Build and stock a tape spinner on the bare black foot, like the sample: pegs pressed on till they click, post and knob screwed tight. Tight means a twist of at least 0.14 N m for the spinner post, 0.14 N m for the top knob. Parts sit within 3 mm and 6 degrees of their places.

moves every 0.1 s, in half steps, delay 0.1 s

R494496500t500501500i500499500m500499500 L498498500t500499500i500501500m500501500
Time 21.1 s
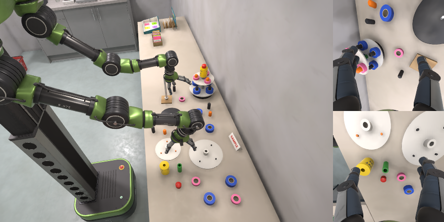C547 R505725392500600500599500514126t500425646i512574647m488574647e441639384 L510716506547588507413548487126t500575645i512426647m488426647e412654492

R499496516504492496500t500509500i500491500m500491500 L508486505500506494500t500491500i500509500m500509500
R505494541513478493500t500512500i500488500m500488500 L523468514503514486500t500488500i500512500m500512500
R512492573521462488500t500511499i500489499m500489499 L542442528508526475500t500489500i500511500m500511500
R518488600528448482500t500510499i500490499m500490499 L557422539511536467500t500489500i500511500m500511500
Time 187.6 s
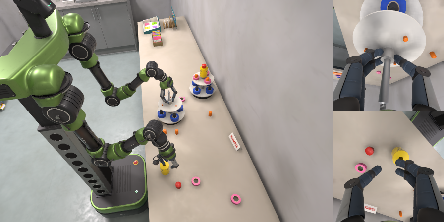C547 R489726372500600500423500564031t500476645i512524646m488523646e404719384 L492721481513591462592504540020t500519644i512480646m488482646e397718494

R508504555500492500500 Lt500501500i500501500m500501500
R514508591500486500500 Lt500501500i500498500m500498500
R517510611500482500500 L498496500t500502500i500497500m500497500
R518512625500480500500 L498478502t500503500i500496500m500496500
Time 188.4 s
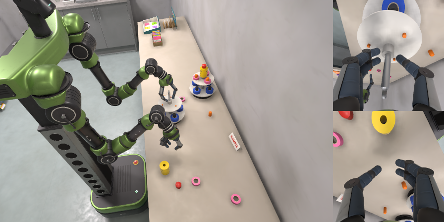C547 R494730403499600499414500550031t500476645i512524646m488523646e409718389 L491715483513591462592504540038t500528645i512472647m488474646e400717495

R520512628502480498500 L477482581506492504500
R520514628502480498500 L486498585511484509500t500501500
R520520624502480500500 L496506592517476511500t500504500i500496500m500496500
R517532605502482500500 L502512596521470513500t500505500i500495500m500495500
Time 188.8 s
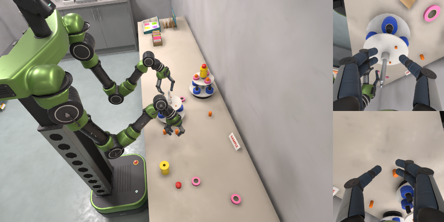C547 R498732426500600500408500539031t500476645i512524646m488523646e416716396 L488711497513593465590505544047t500532645i512468647m488469647e402717498

R513544581502486500500 L503514602523468516500
R505546548502490498500 L503516604523466516500
R500540524 L503516604523466516500
R500524506 L503518604523466514500
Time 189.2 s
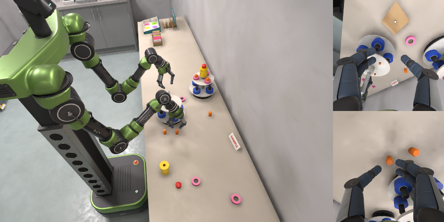C547 R501739443499600500405499530031t500476645i512524646m488523646e419715401 L488714516509597479579506561056t500537645i512464647m488464647e406716500

R498510500500498500500 L503522598523468514500
L503536582521472513500
R498500498500500500500 L502548560517476511500
L500548532514484507500
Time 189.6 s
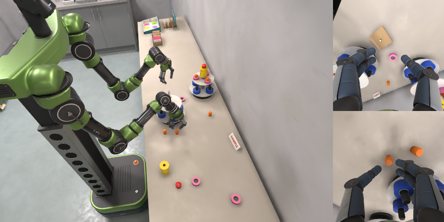C547 R501742444500600500404500529031t500476645i512524646m488523646e418715401 L489719534503600493565503576056t500537645i512464647m488464647e410714503

L497538514508490503500
L498522502
L498508498502498500500
hold
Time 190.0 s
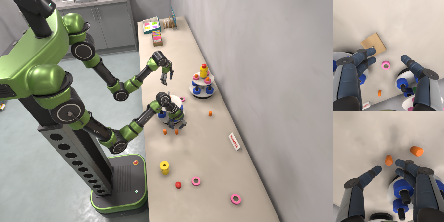C547 R501742444500600500404500529031t500476645i512524646m488523646e418715401 L489726539500600499559501581056t500537645i512464647m488464647e408715502

hold
hold
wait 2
R498498496
L498498496
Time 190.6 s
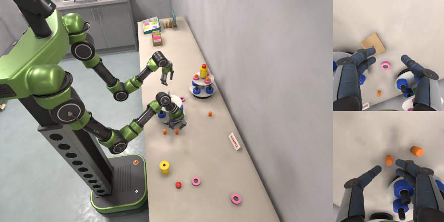C547 R501742444500600500404500529031t500476645i512524646m488523646e418715401 L489726539500600500558500581056t500537645i512464647m488464647e408715502

hold
hold
hold
R498516498
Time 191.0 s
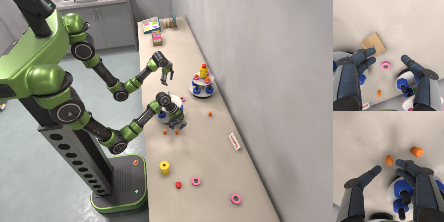C547 R501742443500600500404500529031t500476645i512524646m488523646e418715401 L489726538500600500558500581056t500537645i512464647m488464647e408715502

R498534498
R498548498
R498550498t500504500i500497500m500496500
R498542498t500511500i500489500m500489500
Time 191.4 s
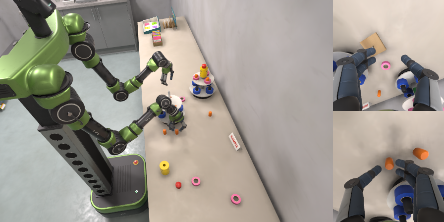C547 R501748443500600500404500529030t500476645i512523646m488523646e417715400 L489726538500600500558500581056t500537645i512464647m488464647e408715502

R498530498t500509497i500493498m500493498
R498516498t500502500i500499500m500498500
Rt500500501i500500501m500500501
Rt500515494i500488496m500488496
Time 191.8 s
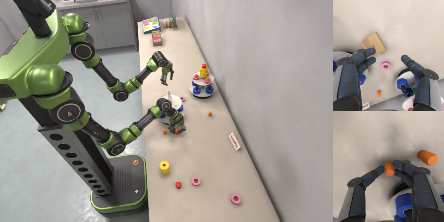C547 R501754443500600500404500529017t500483644i512518646m488517646e416716399 L489726538500600500558500581056t500537645i512464647m488464647e408715502

Rt500530484i500476490m500476490
Rt500535476i500470484m500470484
Rt500532479
Ri500469484
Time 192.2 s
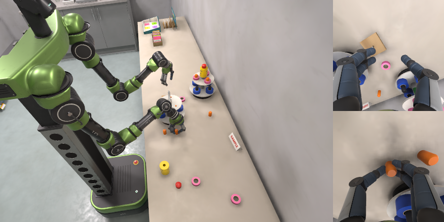C547 R501754443500600500404500529010t500488642i512516646m488514646e416716399 L489726538500600500558500581056t500537645i512464647m488464647e408715502

Rt500530481
hold
R498494498
R500474500
R502446502
R507414511500496500500
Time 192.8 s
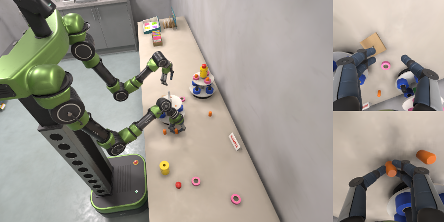C547 R501751443500600500404500529010t500488642i512516646m488514646e416716399 L489726538500600500558500581056t500537645i512464647m488464647e408715502

R513394519500492500500
R520384531500488502500
R527382542498486502500
R528388556498484504500
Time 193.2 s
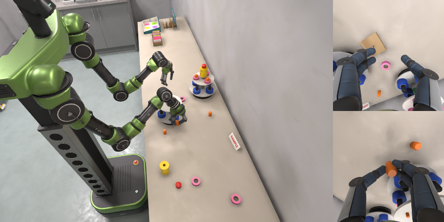C547 R504733447499600500403499524010t500488642i512516646m488514646e422713404 L489726538500600500558500581056t500537645i512464647m488464647e408715502

R528396568498482504500
R525408582498478504500
R520416594498476504500
R513426603498476504500
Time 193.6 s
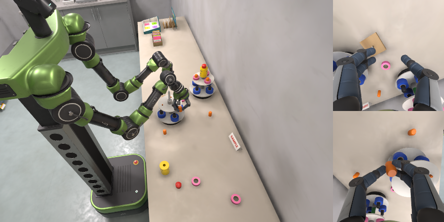C547 R510715460497600498401498512010t500488642i512516646m488514646e435705416 L489726538500600500558500581056t500537645i512464647m488464647e408715502

R505434609500476504500
R493448612500474504500
R476460613500474502500
R457474601500476502500t500530482i500469483m500470484
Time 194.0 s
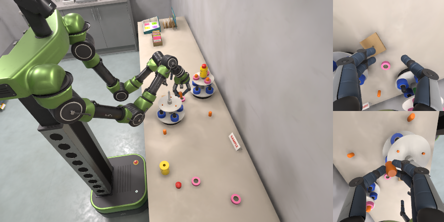C547 R510704480495600496400495497010t500488642i512516646m488514646e442694429 L489727538500600500558500581056t500537645i512464647m488464647e408715502

R440486582500476502500
R431502547500478504500
R429514517500480504500
R448524499
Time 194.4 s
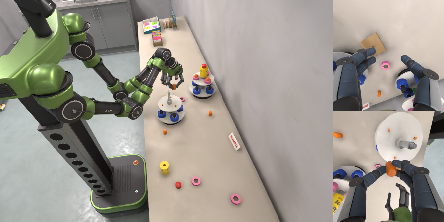C547 R500703494494600494402493482010t500488642i512516646m488514646e440690437 L489727538500600499558500581056t500537645i512464647m488464647e408715502

R468528496500492502500
R488520495
R494510498
hold
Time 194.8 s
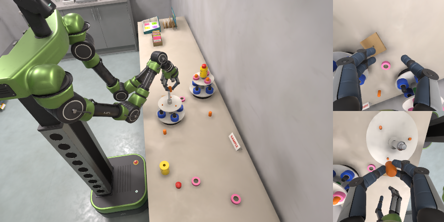C547 R495707494493600493403492477010t500488642i512516646m488514646e435694435 L489726538500600500558500581056t500537645i512464647m488464647e408715502

hold
hold
Rt500529483i500468483
hold
hold
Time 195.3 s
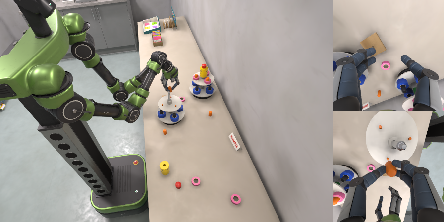C547 R495707494493600493403492477010t500488643i512516646m488514646e435694435 L489726538500600500558500581056t500537645i512464647m488464647e408715502

R502520500500502504500
R504542500497502510500
R502554500497502510500
R502550498
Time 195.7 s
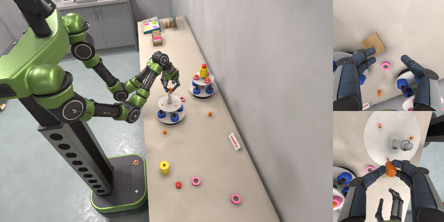C547 R495712494489599493403488478010t500488643i512515646m488514646e436694435 L489726538500600500558500581056t500537645i512464647m488464647e408715502

R498546496500500502500
R498544494
R496540494
R498534496
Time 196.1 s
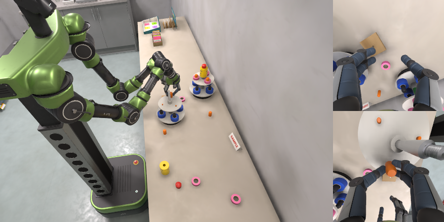C547 R495720494488599492403486478009t500488643i512516646m488513645e435696433 L489726538500600500558500581056t500537645i512464647m488464647e408715502

R496532496
Rt500531479i500471485m500472485
hold
hold
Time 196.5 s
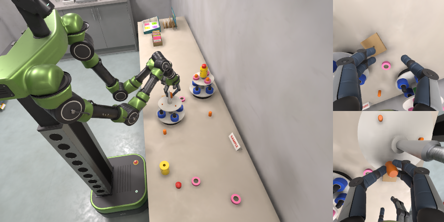C547 R495721494489599493403487478009t500490640i512517646m488515646e435696433 L489726538500600500558500581056t500537645i512464647m488464647e408715502

Rt500527484i500468485
hold
R496526494500500502500t500524487
R496532494
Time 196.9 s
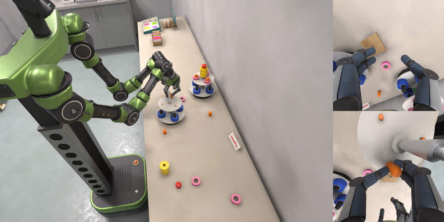C547 R495721494488599493403487478008t500494637i512520646m488517646e435696432 L489726538500600500558500581056t500537645i512464647m488464647e408715502

hold
hold
hold
R494514494
R494496496
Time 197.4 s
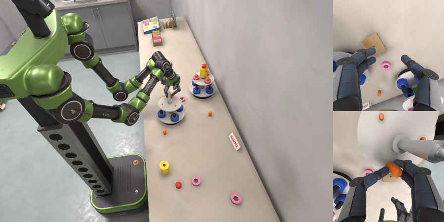C547 R496721494488599493403487478008t500494637i512520646m488517646e435696432 L489726538500600500558500581056t500537645i512464647m488464647e408715502

R496478496
R496460498
R496440498t500527484
R496432498
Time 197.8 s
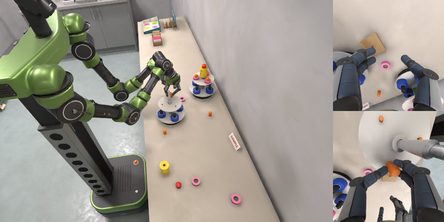C547 R496719494487599492403486478009t500492640i512519647m488516646e435696433 L490727539500600499558501581056t500537645i512464647m488464647e408715502

R498440498
R498456498t500528482i500468484m500470485
R500476498
hold
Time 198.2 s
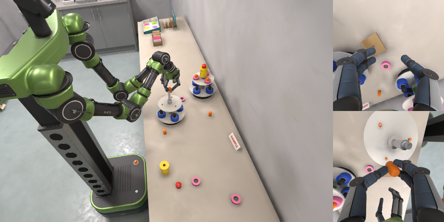C547 R495708494487599493403486478009t500492640i512519647m488516646e437692436 L489726538500600500558500581056t500537645i512464647m488464647e408715502

R498496496
hold
hold
hold
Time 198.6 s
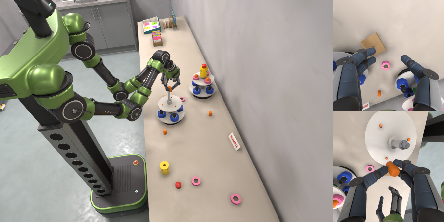C547 R495707494487599492403486478009t500492640i512519647m488516646e438692436 L489726538500600500558500581056t500537645i512464647m488464647e408715502

hold
R479504509500492502500 L477496513500494500500
R459508517500482506500 L452490527500486500500
R434516530499472510500t500528481i500468485 L421484545500478500500
R417526537499464512500 L402482556500474500500
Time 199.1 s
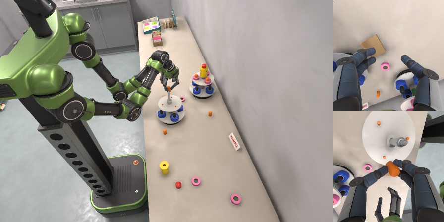C547 R493708495486599492405484474009t500492640i512519647m488516646e436692436 L486726541500600499556500583056t500537645i512464647m488464647e406715502

R413550540499462512500 L392480563500470500500
R415572536499462512500 L389480565500470500500
R426594531499468512500 L389480565502470502500
R436604528499472510500 L390480563502470502500
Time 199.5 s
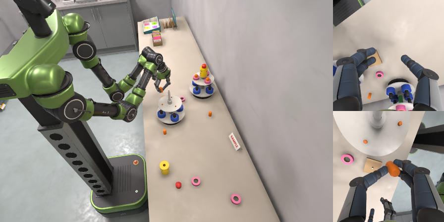C547 R478716503482597487414478454008t500492640i512519647m488516647e430695437 L468723552501600499540501592056t500537645i512464647m488464647e399717503

R442610526501474510500 L390482563502468502500
R446610522501474510500 L394488561500468502500
R455602519501474508500 L408506554500472502500
R465588514502474506500 L427524541500476500500
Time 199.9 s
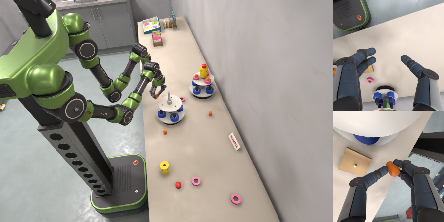C547 R467735508478596483425472440008t500492640i512519647m488516647e424699435 L449720563501600499522501598056t500537645i512464647m488464647e393718503

R480562507502478504500 L454534523502484500500
R490540501502484502500t500529480m500471485 L477534509
L494522502502496502500
R498506498500496500500
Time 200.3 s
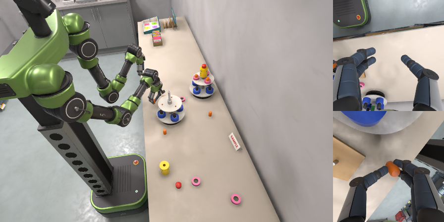C547 R463748510477595480435470430008t500492640i512519647m488516647e422701433 L439725569501600499510501599056t500537645i512464647m488464647e388719501

hold
hold
hold
R498512498
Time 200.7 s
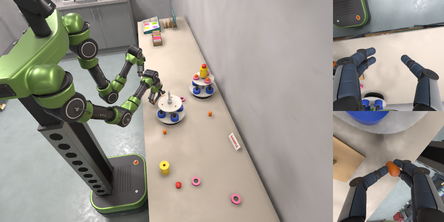C547 R463749510478595479437469429008t500492640i512519647m488516647e422701434 L439726570500600500510501600056t500537645i512464647m488464647e388719500

R498524498502500500500
R498530496
R498524498
R498514498
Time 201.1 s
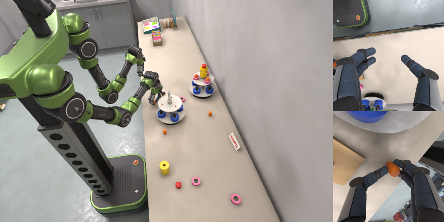C547 R463752510477595480437470429008t500492640i512519647m488516647e422701433 L439726570500600500510500600056t500537645i512464647m488464647e388719500

hold
R498500498t500529479m500471486
hold
hold
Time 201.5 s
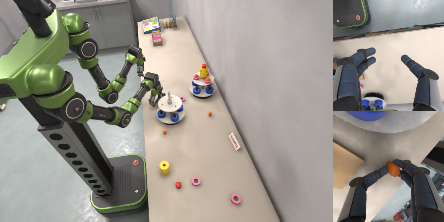C547 R462755510477595480437470429008t500492640i512519647m488516647e422701433 L439726570500600500510500600056t500537645i512464647m488464647e388719500

Rt500516491i500483494m500485494
R498496498t500500501i500499500m500499500
Rt500498501i500501500m500501500
R498498498t500497500i500502499m500502499
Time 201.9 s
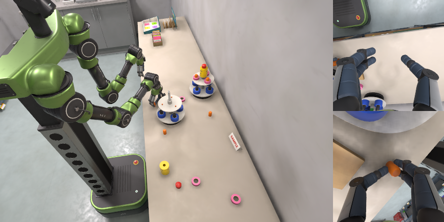C547 R463755510477595480437470429010t500492640i512520648m488518647e422702433 L439726570500600500510500600056t500537645i512464647m488464647e388719500

Rt500497499i500503499m500503499
R498496498t500490501i500506499m500509499
R498476498t500484504i500507499m500510500
R498452498t500487504i500504499m500506500
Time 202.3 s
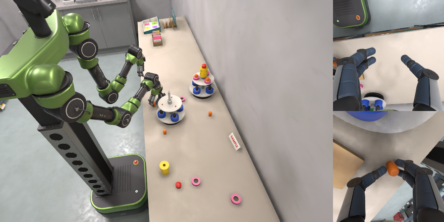C547 R462754510477595480437470429020t500486640i512524647m488522646e422702433 L439726570500600500510500600056t500537645i512464647m488464647e388719500

R498440498500502498500t500492503i500501500
R498442498502506496500
R498460496505514490500t500498501
R496478494507522486500
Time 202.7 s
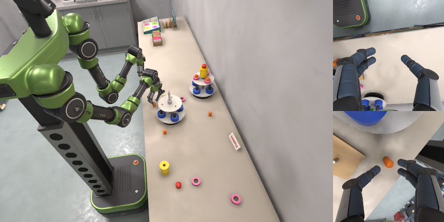C547 R462746510478596481435471429038t500473645i512528646m488528646e422701433 L439726570500600500510500600056t500537645i512464647m488464647e388719500

R495490492509528483500
R495494492511532481500
R495496492513534479500
R495498492513534479500
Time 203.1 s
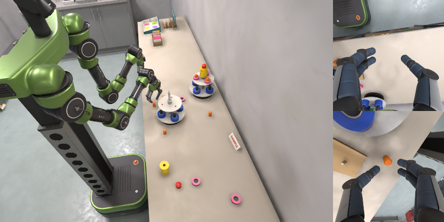C547 R462743509485598489423482439038t500472645i512528647m488528646e418705430 L439726570500600500510500600056t500537645i512464647m488464647e388719500

R494498494511530481500
R494498494509526483500t500503500i500496500m500496500
R494498496507520486500t500504499i500496499m500497499
R498498496505514490500t500517495i500487497m500487497
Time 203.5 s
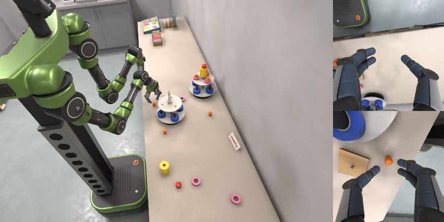C547 R462743508496600498411496455037t500473645i512527647m488527646e414708425 L439726569500600500510500600056t500537645i512464647m488464647e388719500

Rt500504500i500497500m500497500
Rt500515495i500488497m500488497
R498498498t500493503i500504502m500504502
hold
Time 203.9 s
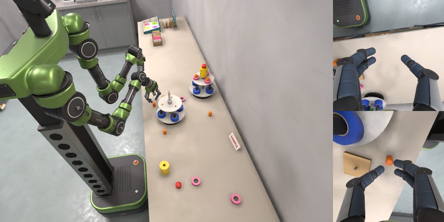C547 R462742508500600500408500460018t500484643i512518645m488519645e412709424 L439726570500600500510500600056t500537645i512464647m488464647e388719500

Ri500507502
R498500498
R498516498t500498500
R498534496500502500500
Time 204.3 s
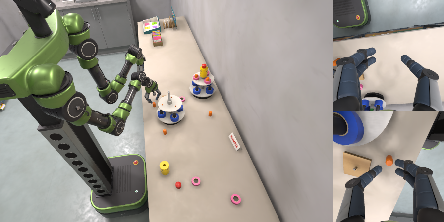C547 R462742508500600500408500460029t500477646i512523647m488523647e412709424 L439726570500600500510500600056t500537645i512464647m488464647e388719500

R498548496
R498550496t500504500i500495500m500496500
R498542498t500509500i500492500m500492500
R498530498t500510497i500492498m500492498
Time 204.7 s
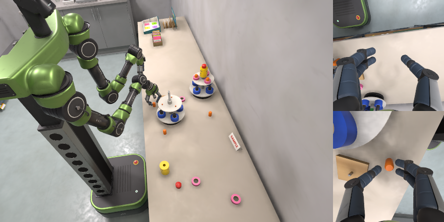C547 R462750508500600500408500461029t500476645i512522647m488523647e412709423 L439726570500600500510500600056t500537645i512464647m488464647e388719500

Rt500502500i500497500m500497500
Rt500501500i500496500m500496500
Rt500513495i500489496m500489496
R498500498t500528485i500478490m500478490
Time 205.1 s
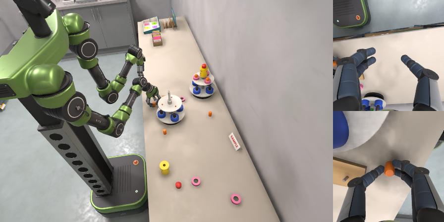C547 R462754508500600500408500461017t500483645i512516647m488516646e412710422 L439726570500600500510500600056t500537645i512464647m488464647e388719500

Rt500536476i500472484m500472484
Rt500533478m500472485
Rt500532480i500472485m500471485
Rm500471484
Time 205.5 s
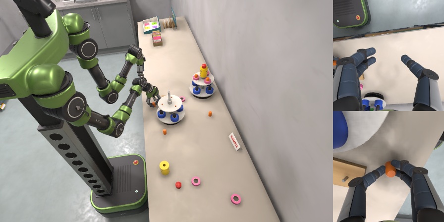C547 R462754508500600500408500461010t500487642i512514645m488515646e412710422 L439726570500600500510500600056t500537645i512464647m488464647e388719500

hold
R498494498
R498476498
R502450496
R510420495500500500500
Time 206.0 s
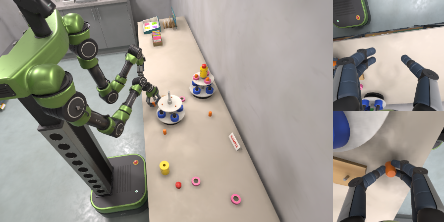C547 R462752508500600500408500461010t500487642i512514645m488514646e412710422 L439726570500600500510500600056t500537645i512464647m488464647e388719500

R521402489498500502500
R531392484
R542392479496500504500
R548392477
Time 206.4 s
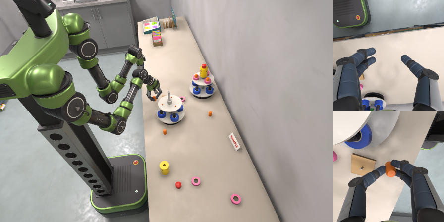C547 R466735506499600499408499461010t500487642i512514645m488514646e414708425 L439726570500600500510500600056t500537645i512464647m488464647e388719500

R550392477496500504500
R556396474496500504500
R562402472496500504500
R574416467494500504500
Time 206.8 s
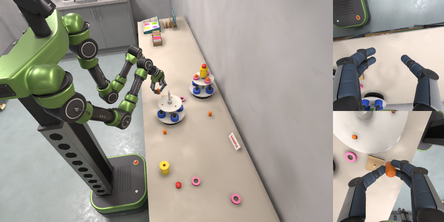C547 R475716502497600497408496461010t500487642i512514645m488514646e422703431 L439726570500600500510500600056t500537645i512464647m488464647e388719500

R581434463494500504500t500531481i500471484m500470483
R581458461494500504500
R572478467496500504500
R550498475
